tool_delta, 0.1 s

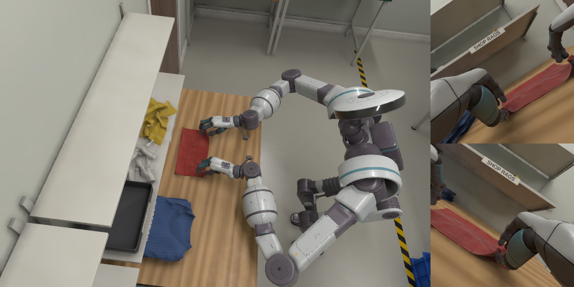R 39 1375 1061, -63 78 1, -78 -63 1, 19, tips 21 39 153, 30 78 155, 6 78 154. L 37 1377 824, -61 78 12, 77 62 -14, 19, tips 22 -38 153, 30 -78 155, 5 -78 154. Base. Camera 2194, 5 81 58, 100 -7 0

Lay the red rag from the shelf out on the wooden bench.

R499500499500500500504t500497500i500502500m500502500 L499500498500500500505t500503500i500497500m500498500 B500500500
